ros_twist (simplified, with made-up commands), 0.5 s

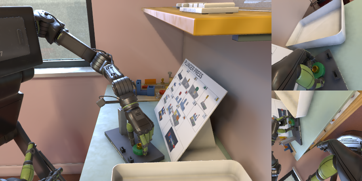R 402 -178 101, -37 91 17, 34 31 -89, 96, tips 15 -12 123, 21 106 124, 4 106 125, -13 107 122, -28 104 102. L 584 58 37, 0 -1 -100, -89 46 -1, 31, tips 15 -17 124, 15 -82 125, 6 -43 74, -10 -41 66, -22 -39 59. Base. Camera 859 -511 504, -41 83 -37, 90 43 -3

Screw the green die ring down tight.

right_twist: {linear: {x: 0.000, y: 0.001, z: 0.000}, angular: {x: 0.00, y: 0.00, z: 0.00}}
right_gripper: {position: 0.096}
right_thumb: {thumb_x: 0.000, thumb_y: 0.000, thumb_z: 0.000}
right_index: {index_x: 0.000, index_y: 0.000, index_z: 0.000}
right_middle: {middle_x: 0.000, middle_y: 0.000, middle_z: 0.000}
right_ring: {ring_x: 0.000, ring_y: 0.000, ring_z: 0.000}
right_little: {little_x: 0.000, little_y: 0.000, little_z: 0.000}
left_twist: {linear: {x: 0.000, y: 0.001, z: -0.001}, angular: {x: 0.00, y: 0.00, z: -0.20}}
left_gripper: {position: 0.024}
left_thumb: {thumb_x: 0.001, thumb_y: -0.013, thumb_z: -0.001}
left_index: {index_x: 0.003, index_y: 0.010, index_z: -0.001}
left_middle: {middle_x: 0.000, middle_y: -0.001, middle_z: -0.002}
left_ring: {ring_x: 0.000, ring_y: 0.000, ring_z: 0.000}
left_little: {little_x: 0.000, little_y: 0.000, little_z: 0.000}
cmd_vel: {linear: {x: 0.000, y: 0.000}, angular: {z: 0.000}}
